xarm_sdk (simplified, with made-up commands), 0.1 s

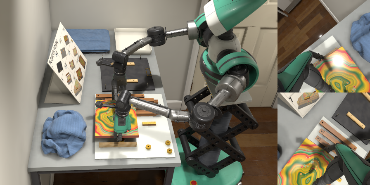R 579 59 124, 6 69 -72, -4 -72 -69, 96, tips 15 -12 123, 24 108 123, 6 107 125, -10 41 66, -22 39 59. L 588 248 125, -1 -70 -71, -2 -71 70, 96, tips 15 12 123, 23 -103 125, 6 -106 125, -10 -40 67, -21 -39 59. Base. Camera 725 1436 1300, -15 -76 -63, -99 13 7
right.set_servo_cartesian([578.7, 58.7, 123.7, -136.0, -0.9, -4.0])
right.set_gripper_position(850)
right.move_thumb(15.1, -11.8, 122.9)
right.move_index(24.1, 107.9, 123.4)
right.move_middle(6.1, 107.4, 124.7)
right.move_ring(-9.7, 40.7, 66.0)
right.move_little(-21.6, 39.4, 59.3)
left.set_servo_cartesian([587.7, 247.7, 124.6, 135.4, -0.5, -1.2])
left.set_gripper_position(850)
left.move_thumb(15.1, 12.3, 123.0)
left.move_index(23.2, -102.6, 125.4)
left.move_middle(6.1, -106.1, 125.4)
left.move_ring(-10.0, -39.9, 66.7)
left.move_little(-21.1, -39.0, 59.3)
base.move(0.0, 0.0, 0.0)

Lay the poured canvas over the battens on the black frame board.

right.set_servo_cartesian([578.2, 62.7, 124.6, -135.2, -1.0, -3.9])
right.set_gripper_position(790)
right.move_thumb(15.5, -11.6, 123.0)
right.move_index(24.3, 111.7, 121.4)
right.move_middle(6.1, 96.5, 125.9)
right.move_ring(-9.7, 40.7, 66.2)
right.move_little(-21.5, 39.4, 59.3)
left.set_servo_cartesian([586.9, 244.0, 125.4, 134.7, -0.5, -1.4])
left.set_gripper_position(765)
left.move_thumb(15.0, 12.0, 123.1)
left.move_index(22.7, -92.6, 127.4)
left.move_middle(5.7, -105.7, 125.6)
left.move_ring(-10.2, -40.2, 66.5)
left.move_little(-21.0, -38.8, 59.9)
base.move(1.0, -9.0, 0.0)
